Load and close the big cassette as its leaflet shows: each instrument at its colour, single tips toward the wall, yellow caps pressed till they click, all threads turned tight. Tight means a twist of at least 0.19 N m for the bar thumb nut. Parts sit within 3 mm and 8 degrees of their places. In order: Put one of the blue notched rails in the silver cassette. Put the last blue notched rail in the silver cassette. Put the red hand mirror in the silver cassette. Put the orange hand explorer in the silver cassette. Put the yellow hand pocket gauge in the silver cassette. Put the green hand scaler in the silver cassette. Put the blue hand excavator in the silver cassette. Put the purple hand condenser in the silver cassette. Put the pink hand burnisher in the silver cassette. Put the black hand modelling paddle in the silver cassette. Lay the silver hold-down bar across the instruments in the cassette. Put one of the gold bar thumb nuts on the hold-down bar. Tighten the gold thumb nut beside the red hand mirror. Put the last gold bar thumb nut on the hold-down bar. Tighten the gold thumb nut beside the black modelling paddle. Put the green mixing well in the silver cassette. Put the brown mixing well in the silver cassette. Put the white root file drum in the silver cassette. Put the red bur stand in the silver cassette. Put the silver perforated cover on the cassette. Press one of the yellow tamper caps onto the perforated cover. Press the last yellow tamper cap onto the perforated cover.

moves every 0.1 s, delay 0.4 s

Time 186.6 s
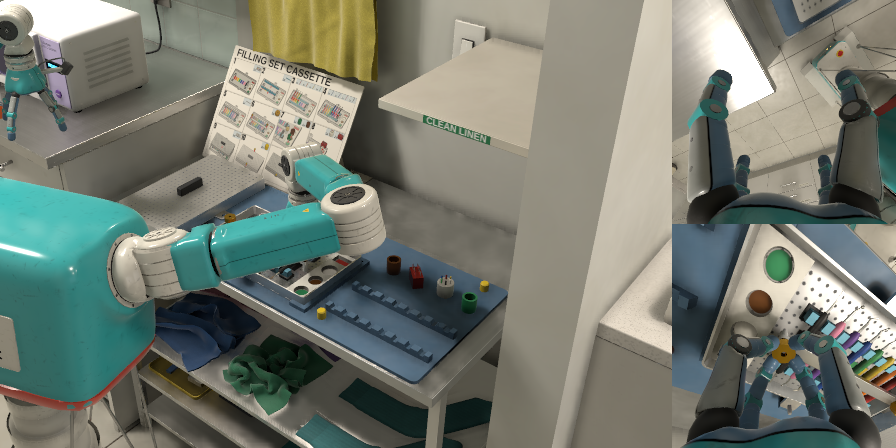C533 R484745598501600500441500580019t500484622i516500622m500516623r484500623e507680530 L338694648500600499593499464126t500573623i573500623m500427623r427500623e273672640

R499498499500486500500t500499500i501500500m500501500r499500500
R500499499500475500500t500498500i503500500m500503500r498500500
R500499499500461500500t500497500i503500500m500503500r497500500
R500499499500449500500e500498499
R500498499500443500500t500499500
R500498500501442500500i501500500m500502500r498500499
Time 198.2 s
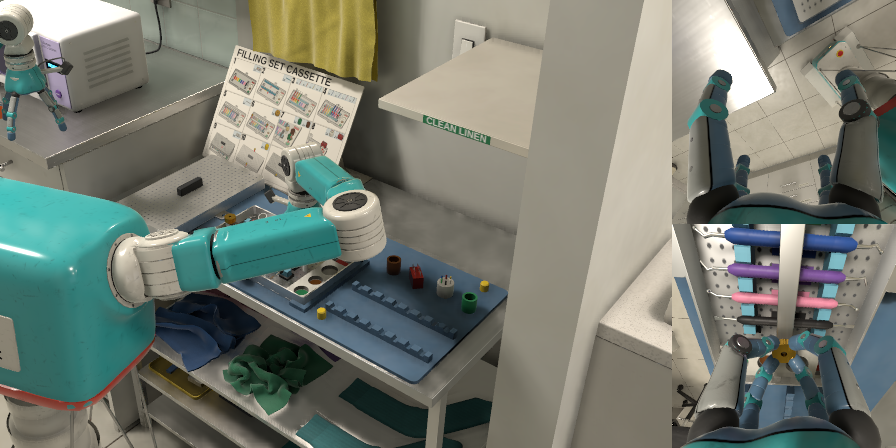C533 R484746598501600500600499494018t500484622i516500622m500516623r484500622e508683530 L338694648500600500593499464126t500573623i573500623m500427623r427500623e273672640

R499497499500558500500
R499497499501558500500t500517490i474500484m500473482r526500483
R499497499501558500500t500518489i473500483m500471481r528500482e499495499
R499497499500558500500
R499497500500558500500t500519488i471500481m500470479r529500480
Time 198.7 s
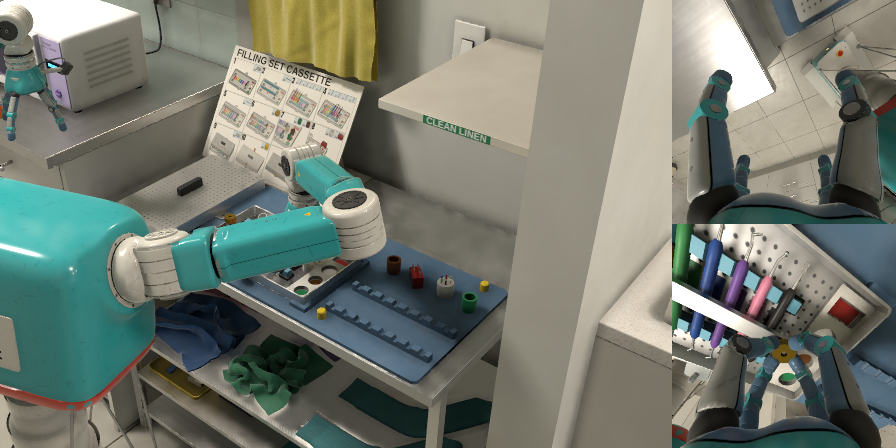C533 R484746598501600499541499409018t500484622i516500622m500516623r484500622e508683530 L338694648501600500593499464126t500573623i573500623m500427623r427500623e273672640

R499497500500559500500t500521486i469500477m500467476r531500477
R499497499501559500500
R499497499501559500500i469500478
R500497499500559500500m500468477r531500478e499495500
R500498500500559500500
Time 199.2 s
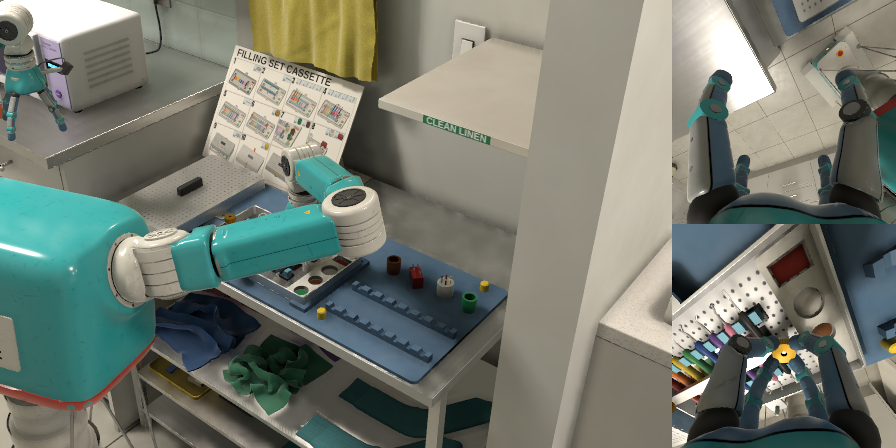C533 R484746598501600500438500422018t500484622i516500622m500516623r484500622e507682530 L338694648500600500593499464126t500573623i573500623m500427623r427500623e273672640

R500498500500559500500
R500498499500559500500
R501498497500560500500t500524485i467500476m500471479r528500480
R500498498500556500500
R500498496500536501500
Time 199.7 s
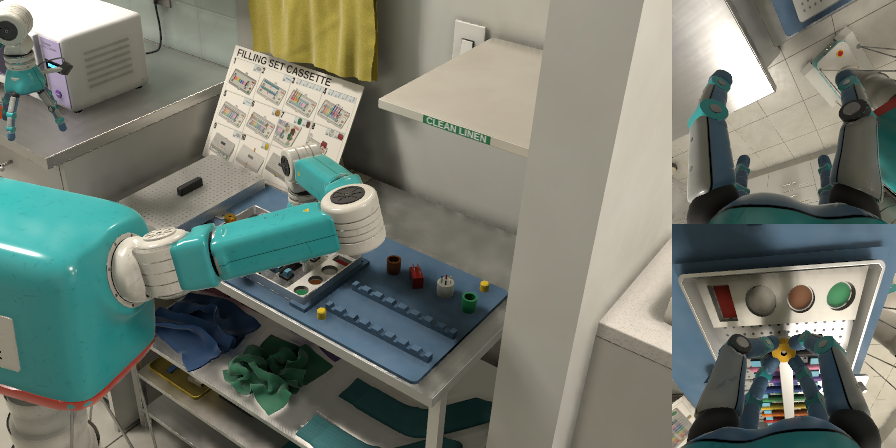C533 R484746599501600500402501518018t500483622i518500623m500514622r486500622e507681531 L338694648501600499593499464126t500573623i573500623m500427623r427500623e273672640

R499498497500514500500
hold
hold
Rt500518490i474500484m501476485r523500486
Rt500506497i490500496m500491496r509500496
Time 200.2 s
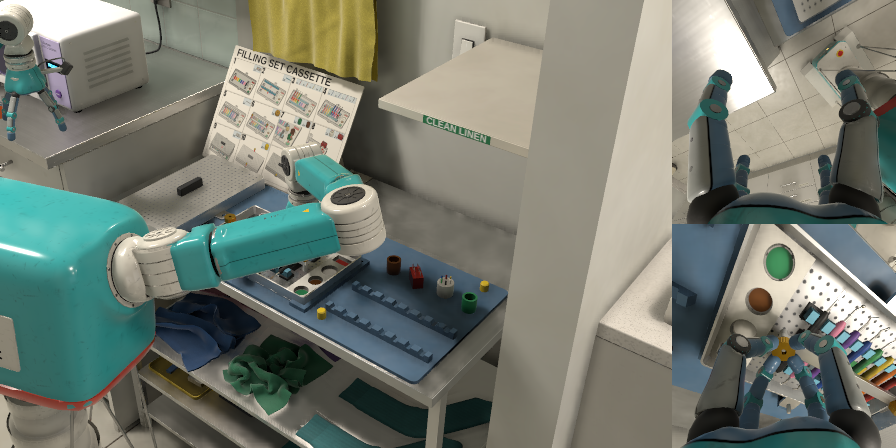C533 R484745599501600501440500580018t500483622i517500622m500514622r485500622e507681530 L338694648501600500593499464126t500573623i573500623m500427623r427500623e273672640

Rt500499500i501500500m500501500r499500500
Rt500498500i502500500m500502500r499500500
Rt500497500i503500500m500502500r498500500
Rt500496500i504500500m500503500r497500500
R500499499t500492500i508500500m500511499r491500499
Rt500494500m500509500r491500500
hold
Rr497500500
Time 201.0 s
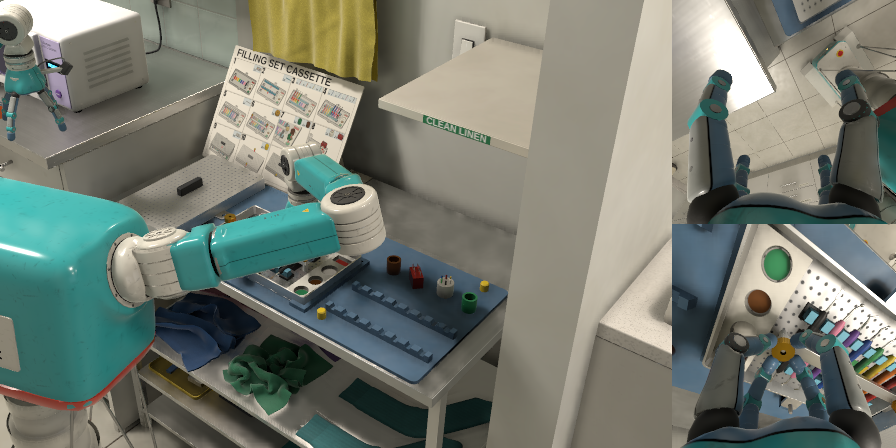C533 R484745598501600500441500581025t500480623i519500623m500518623r481500623e507681530 L338694648501600500593499464126t500573623i573500623m500427623r427500623e273672640

Rr499500500
Ri501500500
R500498499
R500491499
R503484498
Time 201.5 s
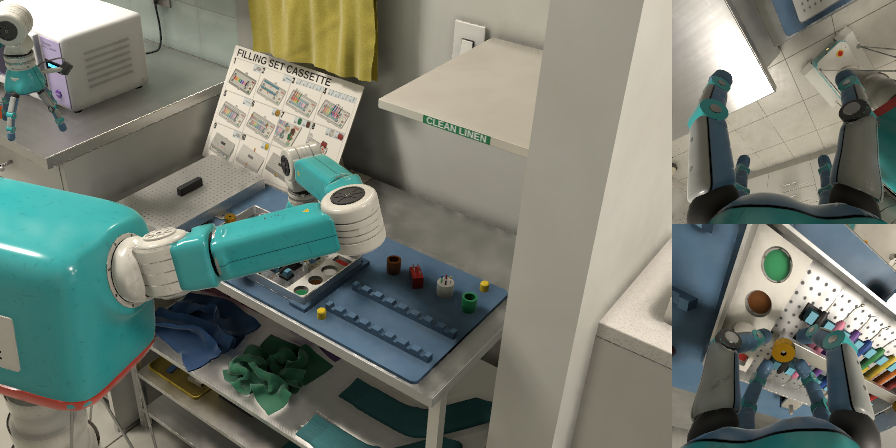C533 R484745598501600500441501581040t500473623i527500623m500527623r473500623e507681530 L338694648501600500593499464126t500573623i573500623m500427623r427500623e273672640

R516485493500501500500
R530489487500503500500
R544493482500505500500
R552496479500506500500
R557498477500507500500
R558499477500508500500
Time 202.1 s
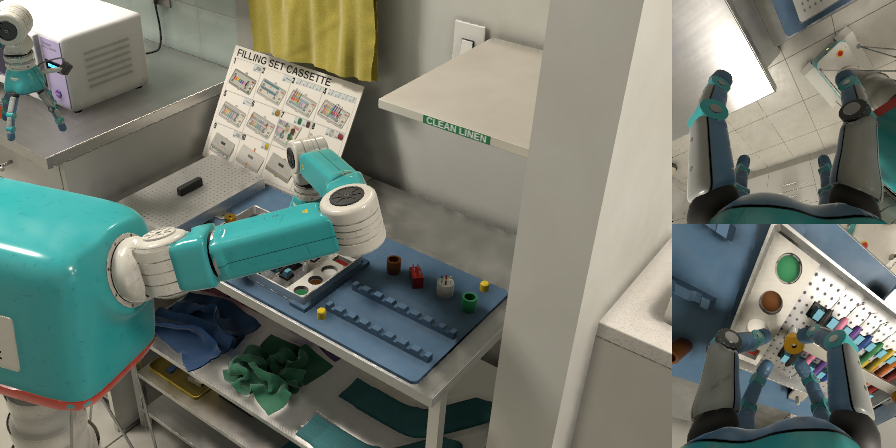C533 R491740596501600500443501582040t500473623i527500623m500527623r473500623e507679525 L338694648501600499593499464126t500573623i573500623m500427623r427500623e273672640

R559498476500509500500
R559498476500509500500
R559499476500508499500
R558499477500508499500
R557499478500508499500e502502510
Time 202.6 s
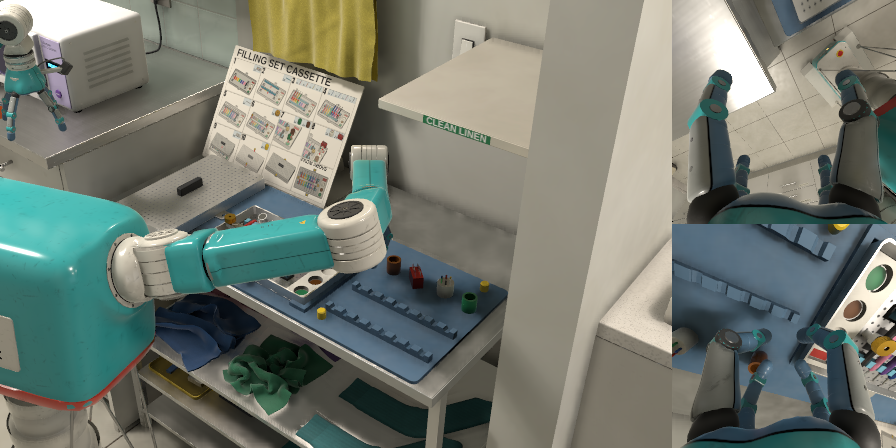C533 R522739584500600499455501589040t500473623i527500623m500527623r473500623e506678513 L338694648501600500593499464126t500573623i573500623m500427623r427500623e273672640

R554500478500507499500
R547501481501505499500
R537505484500504499500
R524507490500503499500
R513508495
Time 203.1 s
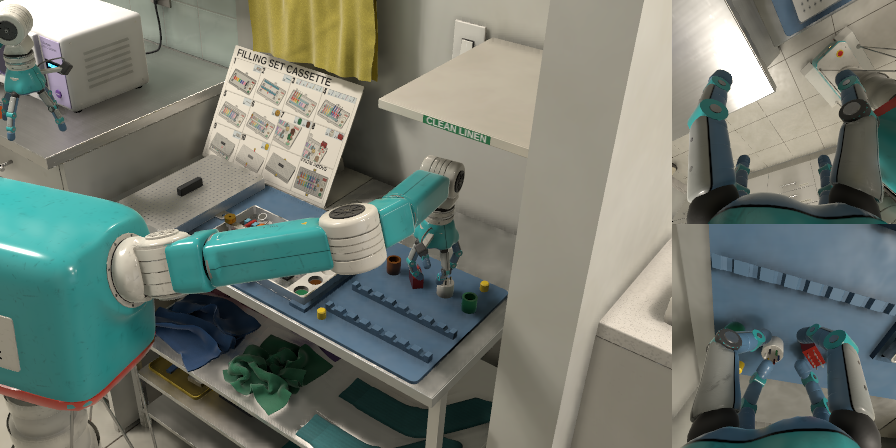C533 R554739571500600499469501595040t500473623i527500623m500527623r473500623e507679516 L338694648501600500593499464126t500573623i573500623m500427623r427500623e273672640

R506505498
hold
R500499499
hold
R500499499500501500500
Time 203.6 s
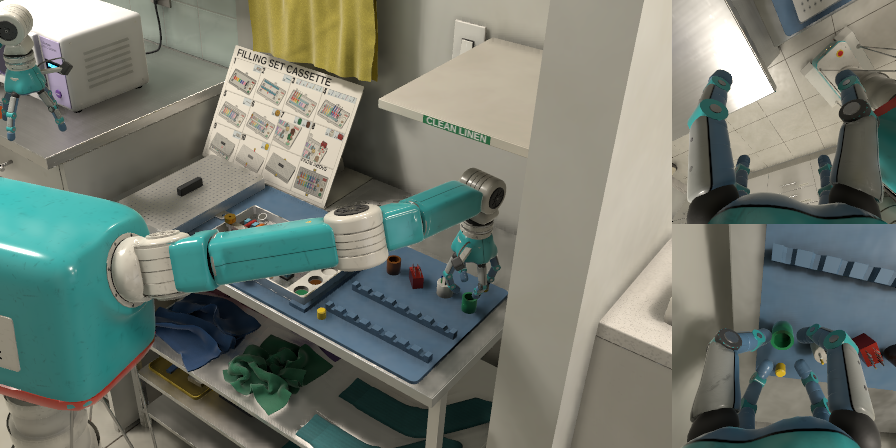C533 R566743566500600499473501596040t500473623i527500623m500527623r473500623e508684522 L338694648501600500593499464126t500573623i573500623m500427623r427500623e273672640

R499504499
R499509499
R500511499
R499511500
R499508500
R500505500
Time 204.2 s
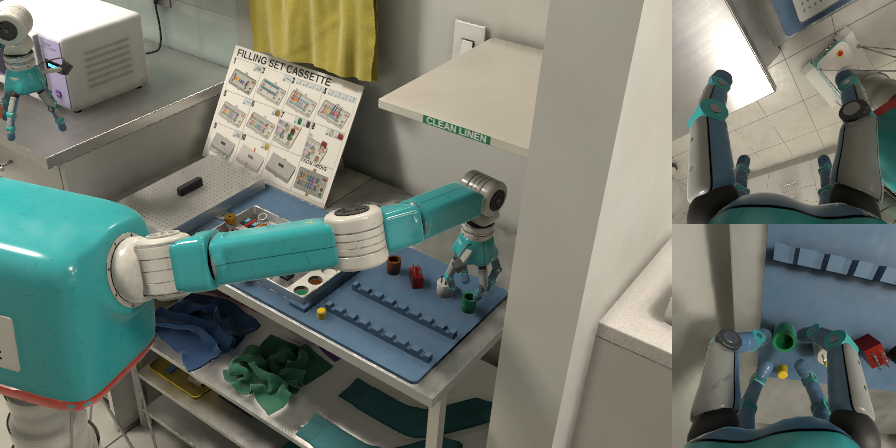C533 R566745566501600499473501596040t500473623i527500623m500527623r473500623e508685522 L338694648501600500593499464126t500573623i573500623m500427623r427500623e273672640

R500502499
R500500499
hold
hold
Rt500503500i496500500m500496500r503500500
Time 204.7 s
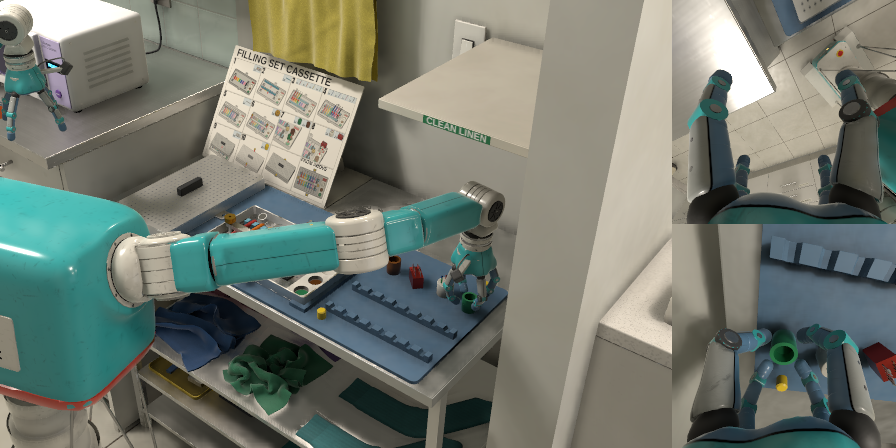C533 R566750566501600499473501596040t500473623i527500623m500527623r473500623e509686522 L338694648501600500593499464126t500573623i573500623m500427623r427500623e273672640

Ri495500500m500495500r504500500
Rt500504500r504500500
Rt500504500i495500500m500495500r504500500
Ri495500500m500495500r504500500
Rt500504500i495500500m500495500r504500500
Ri495500500m500497500r504500500
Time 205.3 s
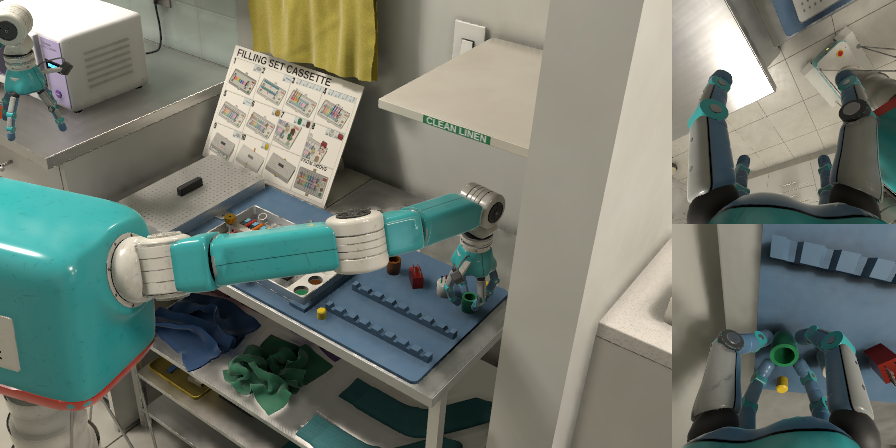C533 R566750566501600499473501596033t500476623i523500623m500523623r476500623e509686522 L338694648501600500593499464126t500573623i573500623m500427623r427500623e273672640

Rt500499500i498500499m500498499r501500500
Rt500507496i487500493m500486493r512500494
Rt500516492i476500486m500475486r523500487
R499498499t500521488i470500480m500470480r530500481
R499491499i471500481
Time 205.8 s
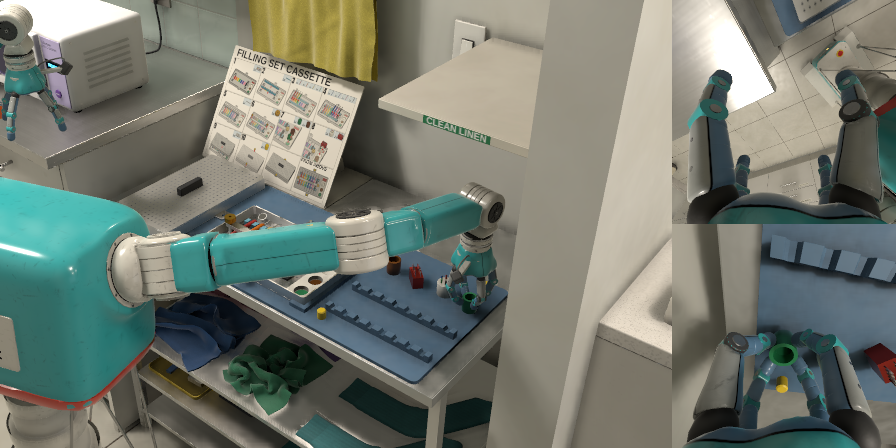C533 R566750566501600499473501596027t500479623i520500624m500520624r479500623e509686522 L338694648501600500593499464126t500573623i573500623m500427623r427500623e273672640

R498483500500499500500m500471481
R488476501500494501500
R475474503501488502500
R459480505501481502500
R446489508501475503500
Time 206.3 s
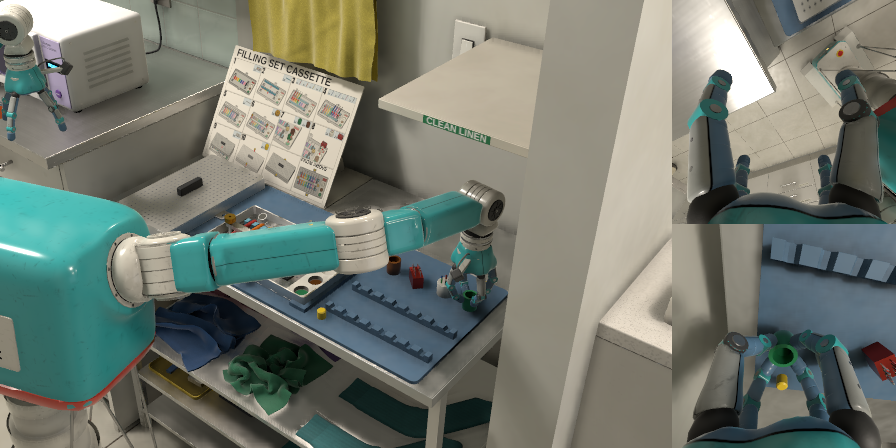C533 R566747566501600499473501596023t500481622i518500622m500517622r481500622e508685522 L338694648501600500593499464126t500573623i573500623m500427623r427500623e273672640

R439495509501471504500
R437498509500469505500
R437499509500467505500
R437500510499466505500
R437499510499466505500
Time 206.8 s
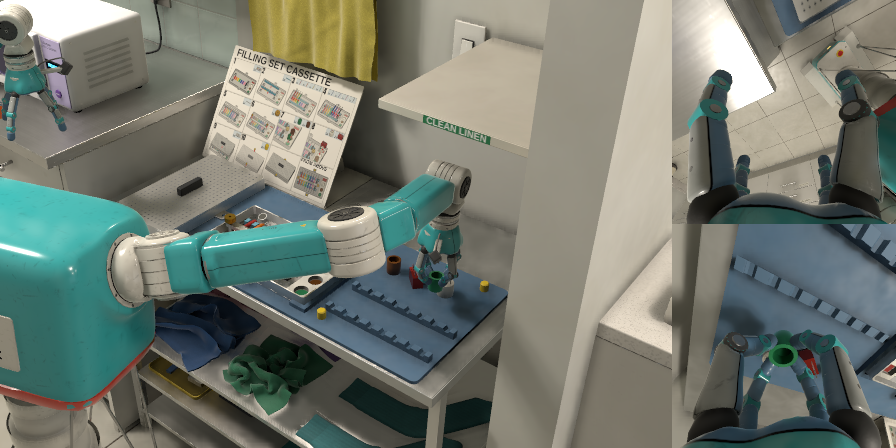C533 R542739570496600500439498579023t500481622i518500622m500517622r481500622e506677509 L338694648500600499593499464126t500573623i573500623m500427623r427500623e273672640

R437499510499467504500
R438500509498470504500
R442501509498473503500
R451505507498479503500e504503520
R462509505498485502500e503501519
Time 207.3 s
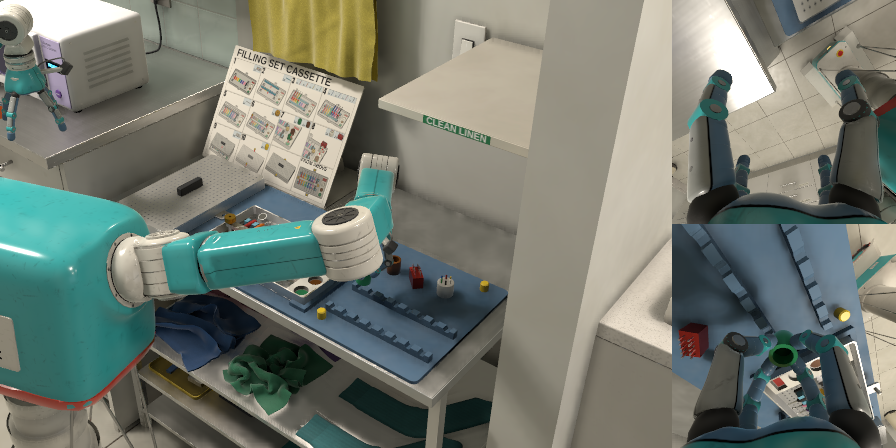C533 R508739575490599493404492527023t500481622i518500622m500517622r481500622e505676507 L338694648500600499593499464126t500573623i573500623m500427623r427500623e273672640

R478512503499491501500e502502514
R491513501500496501500e502505507
R498508500
hold
hold
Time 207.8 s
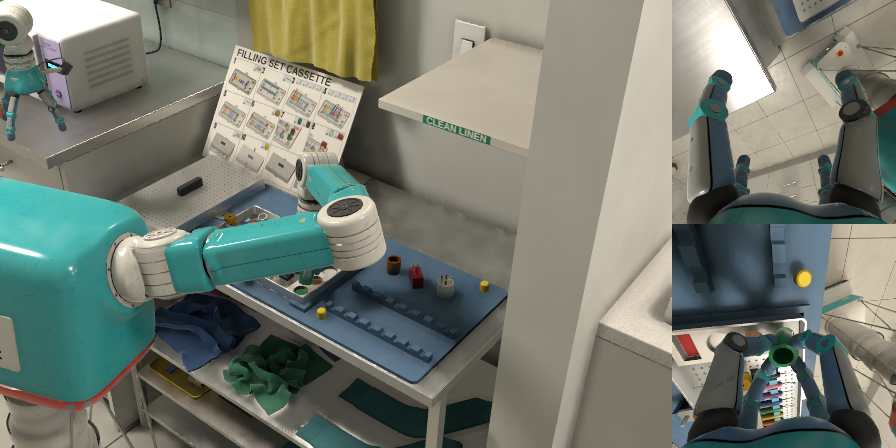C533 R484743579490599486401489492023t500481622i518500622m500517622r481500622e507677517 L338694648501600500593499464126t500573623i573500623m500427623r427500623e273672640

hold
R500500498
R499502497
R499502498500500501500
R500501499
R500501500501500499500
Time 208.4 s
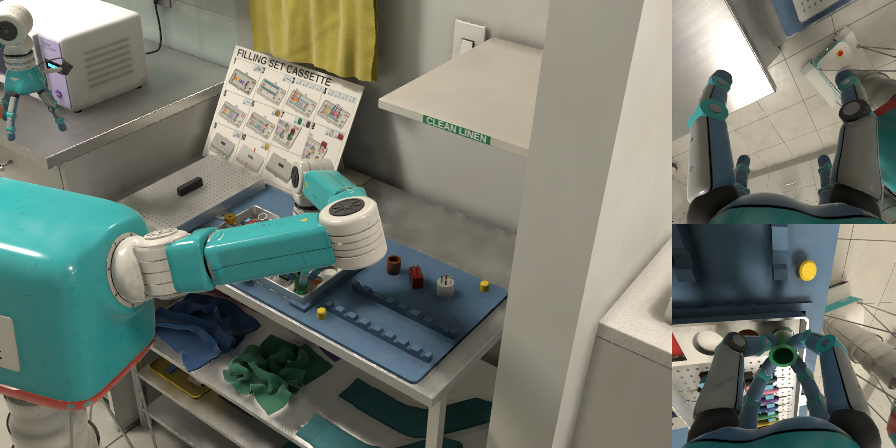C533 R484746579490599486401488492023t500481622i518500622m500517622r481500622e507678517 L338694648501600500593499464126t500573623i573500623m500427623r427500623e273672640

R500500501503500498500
R499500499506500496500
R498501496508500493500
R498502496508500493500
R498503497506500495500
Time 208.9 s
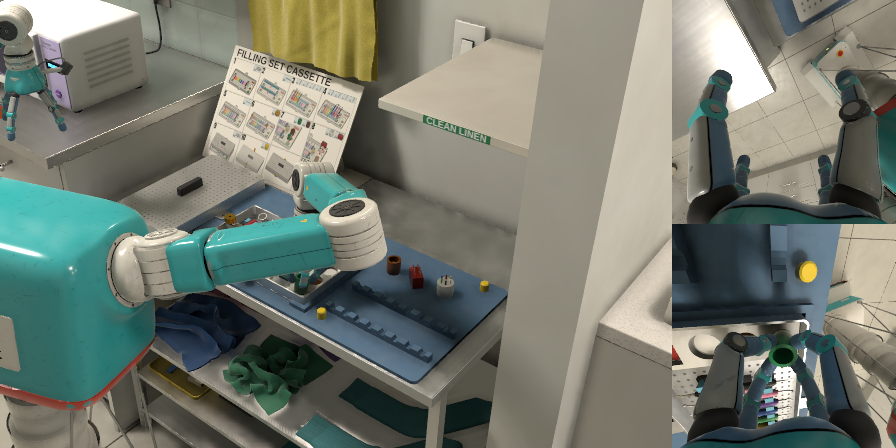C533 R484747579490599487401489491023t500481622i518500622m500517622r481500622e507678516 L338694648501600500593499464126t500573623i573500623m500427623r427500623e273672640

R499502498503500497500
R499501499
hold
hold
hold
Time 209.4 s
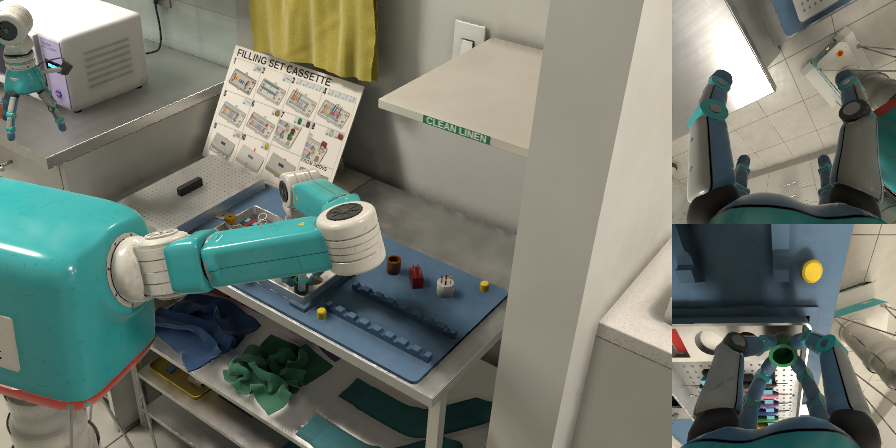C533 R483749578500600499400500490023t500481622i518500622m500517622r481500622e506677511 L338694648501600500593499464126t500573623i573500623m500427623r427500623e273672640

Rt500510495i484500492m500484492r515500492
Rt500499500i499500500m500499500r501500500
Rt500499500i501500500m500501500r499500500
Rt500498500i502500500m500502500r498500500
Rt500497500i503500500m500503500r497500500
Rt500495500i506500500m500507500r495500500
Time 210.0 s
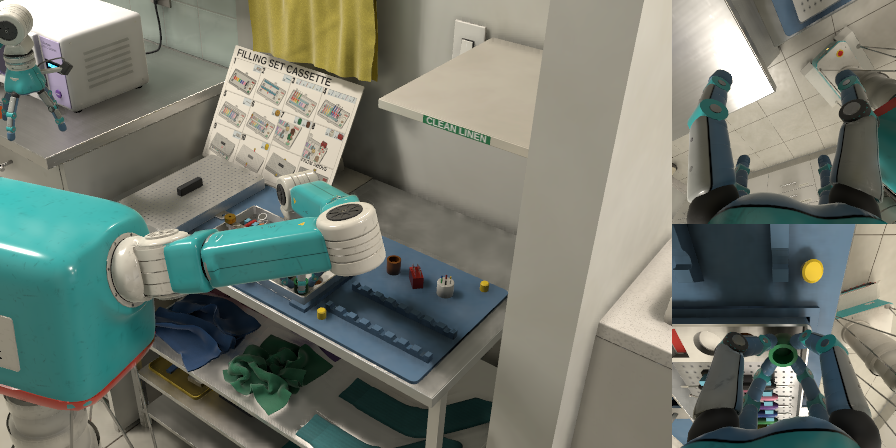C533 R483749578500600500400500490025t500480622i518500623m500518623r480500622e506677512 L338694648501600500593499464126t500573623i573500623m500427623r427500623e273672640

Ri506500500
R500499499t500497501
Rr498500501
hold
Ri501500500m500501500
hold
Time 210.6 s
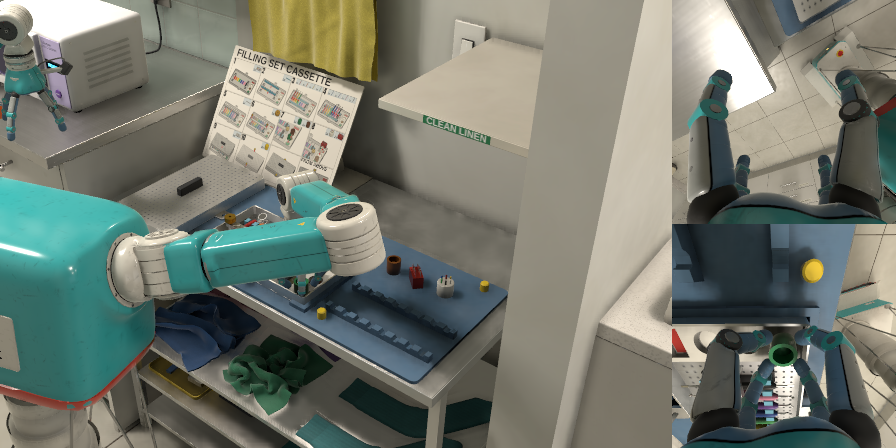C533 R483749578500600500400500490039t500473623i526500623m500526623r474500623e506677512 L338694648501600500593499464126t500573623i573500623m500427623r427500623e273672640

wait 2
R500495499
R500489499
R505483502501501500500
R515481506500503500500
R529484511500506500500
R541489517500508500500
R548494520500510500500
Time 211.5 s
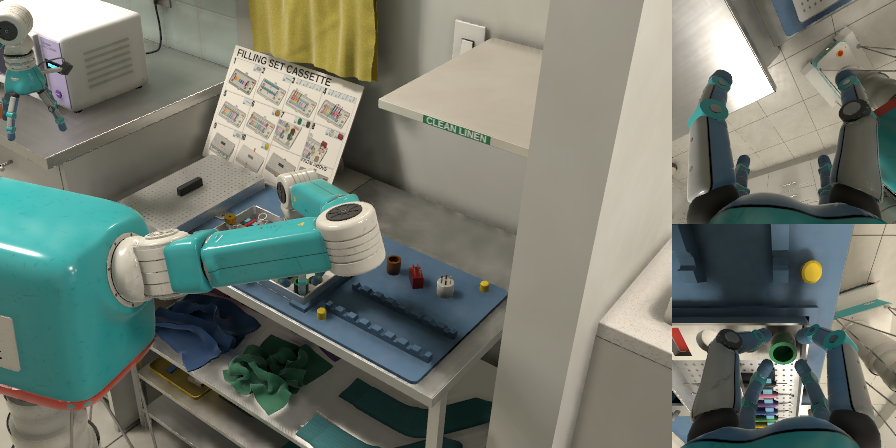C533 R483747578500600500400500490040t500473623i527500623m500527623r473500623e506676510 L338694648501600500593499464126t500573623i573500623m500427623r427500623e273672640

R552497522500512499500
R552499521500512499500
R550499520501512499500
R545500517501510499500e502505523
R537501515500507499500
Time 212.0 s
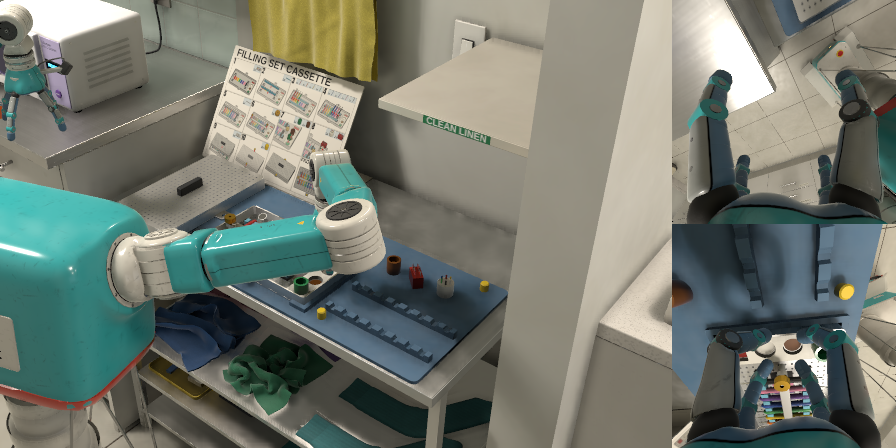C533 R503741586500600499400500505040t500473623i527500623m500527623r473500623e507678516 L338694648501600500593499464126t500573623i573500623m500427623r427500623e273672640

R527502511500505499500
R517505506
R510504503
R503501501500501499500
hold
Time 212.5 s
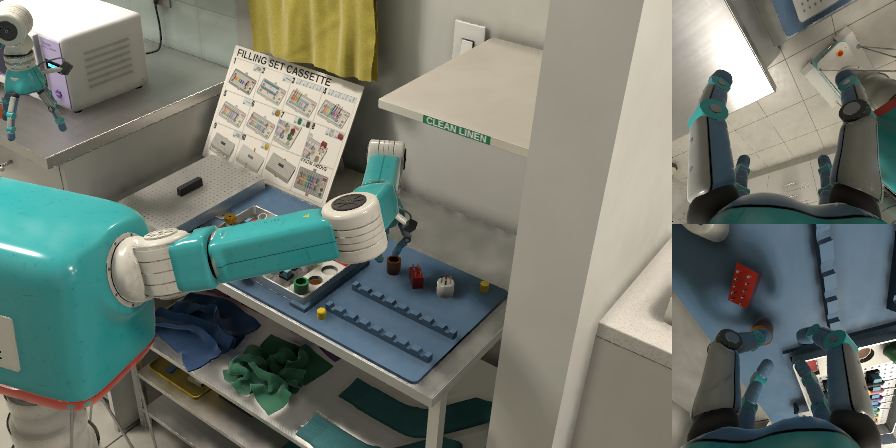C533 R527742596500600499403500523040t500473623i527500623m500527623r473500623e508682527 L338694648501600500593499464126t500573623i573500623m500427623r427500623e273672640

hold
hold
R500504500501499500500
R500510500
R500512500
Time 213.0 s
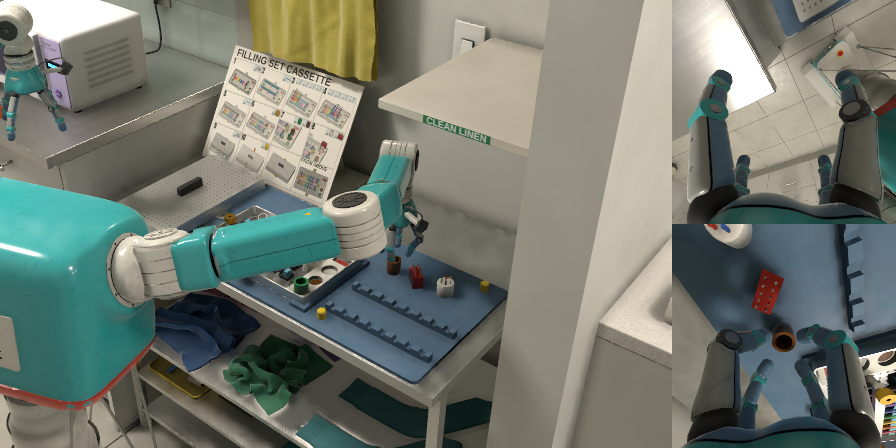C533 R531744598501600499403501525040t500473623i527500623m500527623r473500623e508683529 L338694648501600500593499464126t500573623i573500623m500427623r427500623e273672640

R500511500
R500508499
R499505499
hold
hold
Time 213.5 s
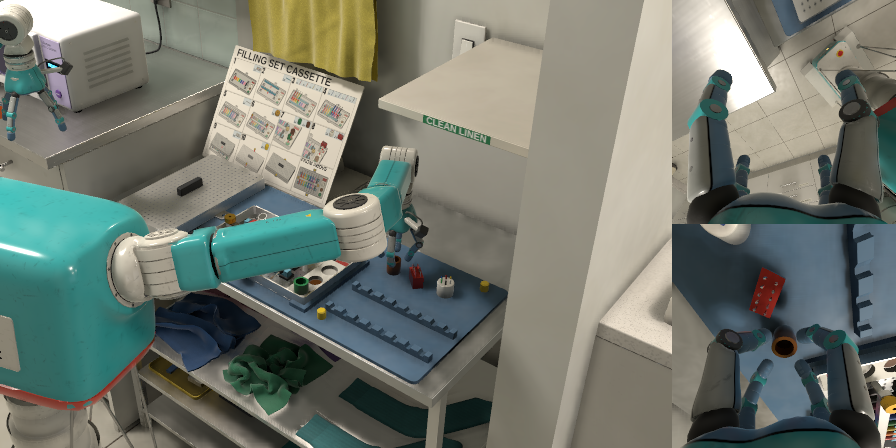C533 R531748598501600500403501524040t500473623i527500623m500527623r473500623e508684530 L338694648501600500593499464126t500573623i573500623m500427623r427500623e273672640

hold
Rt500505500i496500500m500496500r506500499
hold
Rt500505500i496500500m500496500r505500500
Rt500505500i496500500m500496500r505500500
Rt500505500i496500500m500496500r504500500
